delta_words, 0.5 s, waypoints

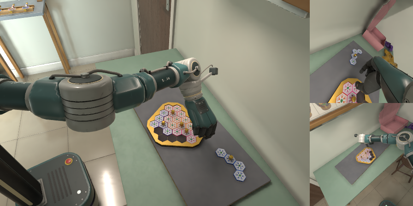R 160 561 403, 1 100 0, 50 -1 -87, 15, tips 15 26 124, 15 68 126, 6 44 74, -10 41 66, -21 39 59. Camera 636, 0 72 69, 100 0 0

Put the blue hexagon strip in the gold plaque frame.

R right 44 near 34 ccw 35 open 1t500500500i500500500m500500500r500500500l500500500
